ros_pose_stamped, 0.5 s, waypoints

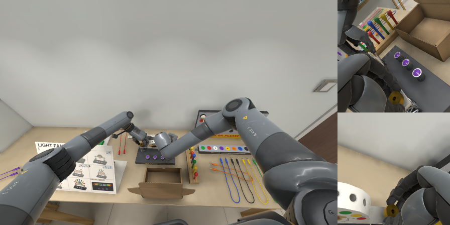R 544 -89 113, -1 0 -100, 77 -63 -1, 17, tips 16 29 123, 25 63 124, 6 62 124, -13 40 64. L 581 98 112, 0 0 -100, 38 93 0, 17, tips 17 -30 123, 25 -64 124, 6 -63 123, -13 -40 62. Base. Camera 133 -13 781, 73 -13 -67, -17 -99 0
right_pose: {position: {x: 0.5439, y: -0.0889, z: 0.1125}, orientation: {x: -0.904, y: -0.429, z: 0.004, w: 0.002}}
right_gripper: {position: 0.0171}
right_thumb: {thumb_x: 0.0161, thumb_y: 0.0293, thumb_z: 0.1232}
right_index: {index_x: 0.0250, index_y: 0.0634, index_z: 0.1240}
right_middle: {middle_x: 0.0056, middle_y: 0.0625, middle_z: 0.1237}
right_ring: {ring_x: -0.0132, ring_y: 0.0401, ring_z: 0.0637}
left_pose: {position: {x: 0.5810, y: 0.0977, z: 0.1121}, orientation: {x: -0.193, y: -0.981, z: 0.000, w: 0.002}}
left_gripper: {position: 0.0173}
left_thumb: {thumb_x: 0.0167, thumb_y: -0.0297, thumb_z: 0.1227}
left_index: {index_x: 0.0251, index_y: -0.0641, index_z: 0.1240}
left_middle: {middle_x: 0.0056, middle_y: -0.0629, middle_z: 0.1234}
left_ring: {ring_x: -0.0132, ring_y: -0.0404, ring_z: 0.0623}
base: {forward: 0.0000, left: 0.0000, turn_left: 0.000}

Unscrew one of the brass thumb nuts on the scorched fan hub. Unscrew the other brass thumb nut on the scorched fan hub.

right_pose: {position: {x: 0.5433, y: -0.0899, z: 0.1129}, orientation: {x: -0.644, y: -0.765, z: 0.001, w: 0.003}}
right_gripper: {position: 0.0026}
right_thumb: {thumb_x: 0.0185, thumb_y: 0.0498, thumb_z: 0.1168}
right_index: {index_x: 0.0241, index_y: 0.0552, index_z: 0.1214}
right_middle: {middle_x: 0.0056, middle_y: 0.0548, middle_z: 0.1207}
right_ring: {ring_x: -0.0132, ring_y: 0.0402, ring_z: 0.0587}
left_pose: {position: {x: 0.5817, y: 0.0966, z: 0.1112}, orientation: {x: 0.238, y: -0.971, z: -0.006, w: 0.001}}
left_gripper: {position: 0.0028}
left_thumb: {thumb_x: 0.0182, thumb_y: -0.0478, thumb_z: 0.1175}
left_index: {index_x: 0.0242, index_y: -0.0569, index_z: 0.1217}
left_middle: {middle_x: 0.0056, middle_y: -0.0553, middle_z: 0.1212}
left_ring: {ring_x: -0.0133, ring_y: -0.0414, ring_z: 0.0578}
base: {forward: 0.0000, left: 0.0000, turn_left: 0.001}
